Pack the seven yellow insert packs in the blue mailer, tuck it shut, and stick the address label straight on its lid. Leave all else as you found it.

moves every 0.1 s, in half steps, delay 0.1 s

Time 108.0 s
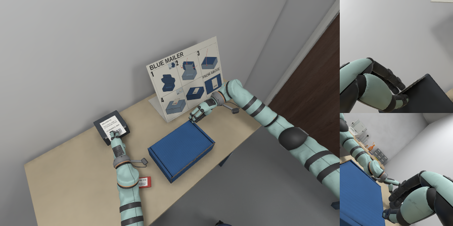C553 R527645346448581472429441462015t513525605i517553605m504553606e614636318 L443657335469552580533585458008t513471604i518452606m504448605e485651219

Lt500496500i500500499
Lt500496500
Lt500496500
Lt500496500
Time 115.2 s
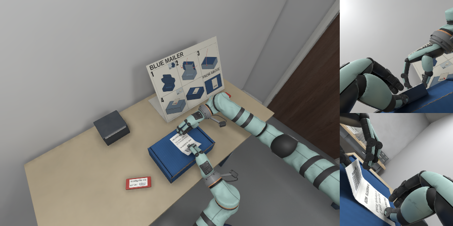C553 R514653336448581472429441462011t513529604i517553605m504553606e607642314 L523651317466548581545584469012t512473604i516449605m503447604e503667218

Rt497473501 L502498498
Rt497472501 L507496491t501502500
L513494485
Rt496472502 L517494481t501499500
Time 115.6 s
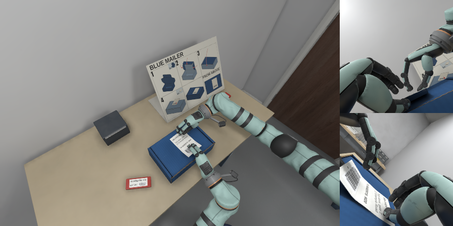C553 R513653336448581472429441462013t514527603i517553605m504553606e607642314 L524651317466549580545583469018t512478604i517447605m503447605e504668217

Rt495473501 L518492477t502498500
L520492476t502498500
L516492479t502497500
Rt492476500 L511494485500500498500
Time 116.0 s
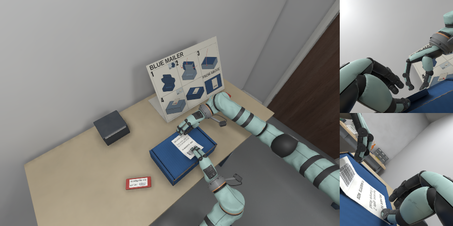C553 R514653336448581472429441462017t516524604i517553605m504553606e608641315 L526651313466548581545584469018t512478605i517447605m503447605e505670216

Rt491477500 Lt502496500
Rt490477501
Rt490478501 Lt500499500
Rt490479501 Lt499500500
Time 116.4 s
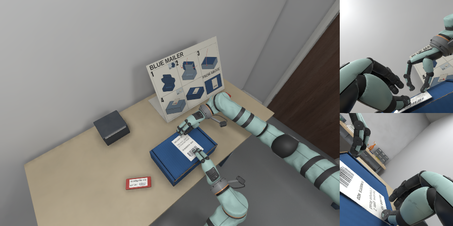C553 R514652335448581472429441462016t514524605i517553605m504553606e607641315 L528650311466548581546583469014t514474605i517447605m503447605e506671215

hold
Rt490479500 L498500504
Rt490480500 L498502504
Le494494504
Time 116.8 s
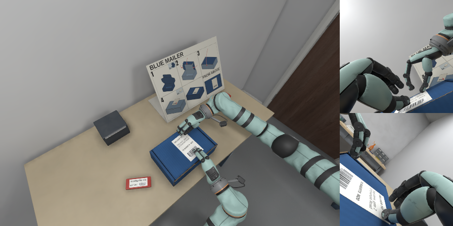C553 R514652335448581472429441462016t515525605i517553605m504553606e607641315 L528650312466549580546583469014t513474605i517447605m503447605e506670215

Rt489480499 L498500502
Rt489480499 L496498502
Rt488481500
R498510502t488481500 L498496500498500500500
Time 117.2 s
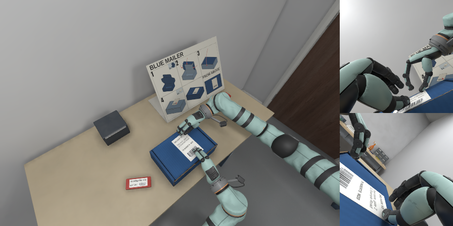C553 R514653335448581472428441462015t515525604i517553605m504553606e607641315 L528651312466549580546583469014t513474605i517447605m503447605e505670216

R506492506502498500500t487482501 L496492504484500503500
R519474511502496500500 L493486509470500504500
R546482520500496502500t493487500 L491478513454500506500
R566500523t499495500 L484472521448500506500
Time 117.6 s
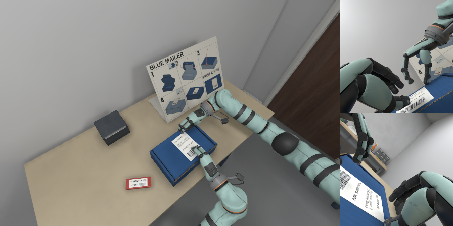C553 R517650338449581471429442460029t503512605i517553605m504553606e608640316 L526649314465560571544578456014t513474605i517447605m503447605e506669218

R551516514t505505500 L462482549462500505500e494452549
R523526506t508506501 L436496577482500503500e469440545
R504522502t509504501 L423506586e465438537
Rt510500502 L428512578e474446530
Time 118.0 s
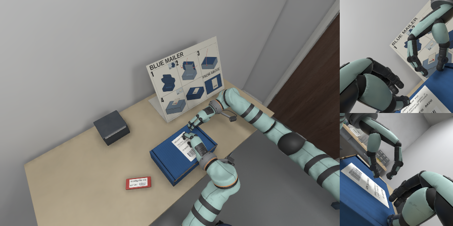C553 R526652341448581472430441460015t504525603i517553605m504553606e615642316 L516648327462574555541567438014t513474605i517447605m503447605e505659228

Rt511496502 L455520546e487472515
Rt510494502 L485526511e496500500
Rt509492502 L507518485e499514490
R502504494t507490502 L520508470500500500500e503520486
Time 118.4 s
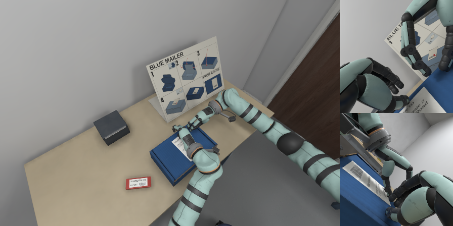C553 R525653341449581471430441460010t513530603i517553605m504553606e615642316 L509652335462574555542567439011t513471604i517447605m503447605e502653231

Rt505489502 L525504466t500505501e507522485
Rt503488503 L527502466t499507501e509522485
Rt502487503 L525502466t499508501e509522485
Rt502486503 L525502466t499509502e509522485
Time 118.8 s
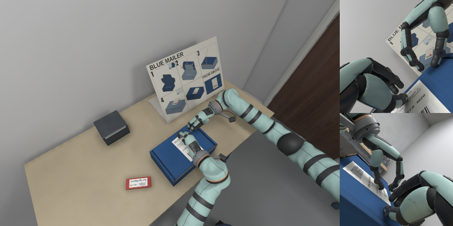C553 R525653341448581471430441460010t516530603i517553605m504553606e615642316 L514653328462574555541567438010t513470603i517447605m503447605e503658228

Rt501485503 L527502466t499510502e511522485
L527504466e513522485
Rt500484503 L527504466t500511502e513520485
Rt500484502 L525504466e513520485
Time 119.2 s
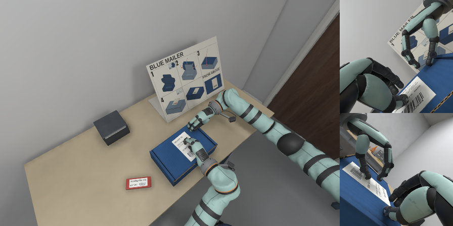C553 R525653341448581471430441460011t515529604i517553605m504553606e615642316 L520653321462574556541567439011t513471603i517447605m503447605e506662225

Rt499483502 L524504468t500512503e513518487
Rt499482502 L522504474t499512503e511516489
L513504485t499513503
Rt499482502 Lt499514502
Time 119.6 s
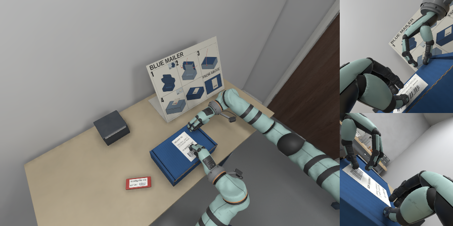C553 R525653341448581471430441460012t514529604i517553605m504553606e615642316 L525653315462574556541567439011t513471604i517447605m503447605e509666222

Rt498481502 Lt499515502
Lt499516502
R502502500t498477502i500504500m500503500 L500500500t499519502i500498500m500497500
R502480500t498471501i500508500m500508500 L500476500t499526501i500492500m500492500
R506454502t498470500 L496448496t499533499i500487500m500486500
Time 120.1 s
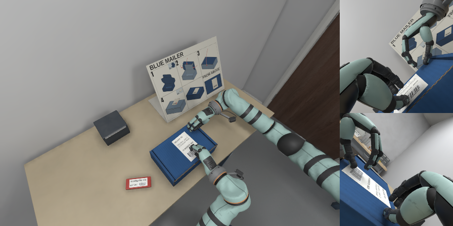C553 R525652340449581471430441460017t514524604i517554605m504554606e615642316 L525652314462574555541567438016t513475605i517446605m503446605e509667222

R529430506t498477499 L470432476500504500500t500529496i500487500m500488500e474486500
R555414510t499502500 L438430451502510500500t500503499e436486477
R577422512t500515500 L414444432502512500500t500490500e412488451
R585440515t501518500 L404458423500514500500t502486501e404488431
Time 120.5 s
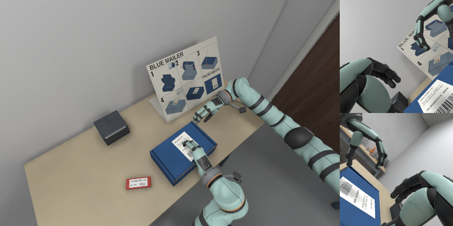C553 R534638343449581471430441460046t512502605i517560605m504561606e620637319 L516639308465574557538567436056t512502604i517432605m503433605e503664221

R573458514 L404466423500514500500t500491500e407486419
R553474512e520492502 L408470431500512500500t500496500e417482414
R527486506t500503500e502500500 L428476446500508500500e438480429
R508494499 L451482462500506500500
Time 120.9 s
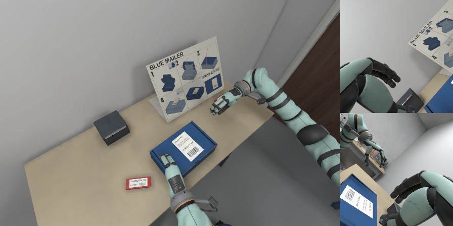C553 R548630346448581471430441460031t513517605i517561605m504561606e631633320 L496632293471574561532567433045t513490604i517432605m503432605e484661204

L474490480
L493496492
hold
L502498498
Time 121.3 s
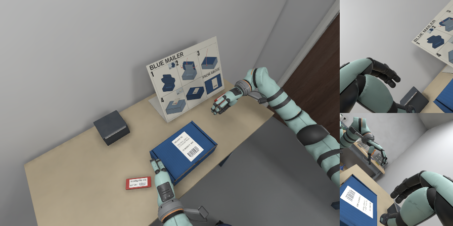C553 R548630346449581471430441460030t513518605i517561605m504561606e631633320 L492630289473574561530567432045t513490604i517432605m503432605e478659197

hold
hold
L502496496
L503496492
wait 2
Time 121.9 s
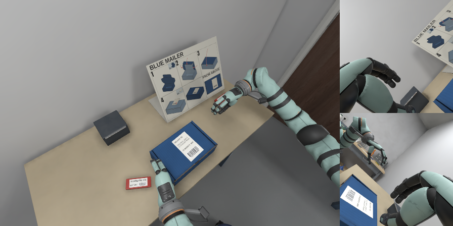C553 R548630346449581471430441460030t513518605i517561605m504561606e631633320 L492630289472574561530567432045t513490604i517432605m503432605e478659197

L500496498
hold
hold
hold
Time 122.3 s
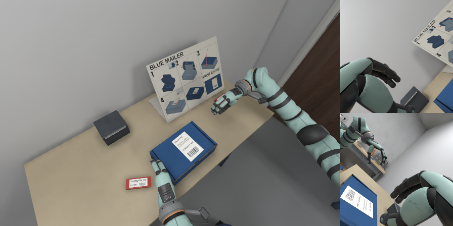C553 R548630346449581471430441460030t513518605i517561605m504561606e631633320 L492630289472574561530567432045t513490604i517432605m503432605e478659197

hold
hold
hold
hold
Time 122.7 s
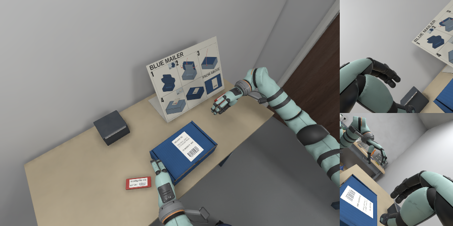C553 R548630346449581471430441460030t513518605i517561605m504561606e631633320 L492630289472574561530567432045t513490604i517432605m503432605e478659197

done
